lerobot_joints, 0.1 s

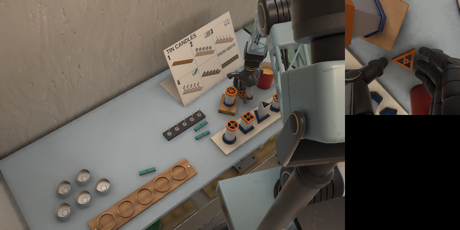R joints 1 51 -11 103 19 27 -17, 705 -113 29, 0 0 -100, 99 -15 0, 63, tips 0 -44 176, 30 43 178, 0 42 178, -30 42 178. Torso joints 619. Base. Camera -252 494 1349, 56 -14 -81, -25 -97 0
{"j1.pos": 1.3, "j2.pos": 51.4, "j3.pos": -11.2, "j4.pos": 103.3, "j5.pos": 18.9, "j6.pos": 27.1, "j7.pos": -16.7, "grip.pos": 41, "thumb_x.pos": 0.0, "thumb_y.pos": -44.1, "thumb_z.pos": 175.8, "index_x.pos": 30.3, "index_y.pos": 42.8, "index_z.pos": 177.7, "middle_x.pos": 0.0, "middle_y.pos": 42.2, "middle_z.pos": 178.3, "ring_x.pos": -30.3, "ring_y.pos": 42.5, "ring_z.pos": 177.9, "t1.pos": 619.5, "forward.pos": 0.0, "left.pos": 0.0, "turn_left.pos": 0.0}

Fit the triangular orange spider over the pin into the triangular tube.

{"j1.pos": 1.4, "j2.pos": 51.7, "j3.pos": -11.0, "j4.pos": 103.3, "j5.pos": 18.9, "j6.pos": 26.7, "j7.pos": -16.8, "grip.pos": 38, "thumb_x.pos": 0.0, "thumb_y.pos": -41.9, "thumb_z.pos": 175.8, "index_x.pos": 30.3, "index_y.pos": 41.3, "index_z.pos": 177.7, "middle_x.pos": 0.0, "middle_y.pos": 41.3, "middle_z.pos": 178.2, "ring_x.pos": -30.3, "ring_y.pos": 41.0, "ring_z.pos": 177.9, "t1.pos": 619.5, "forward.pos": 0.0, "left.pos": 0.0, "turn_left.pos": 0.0}
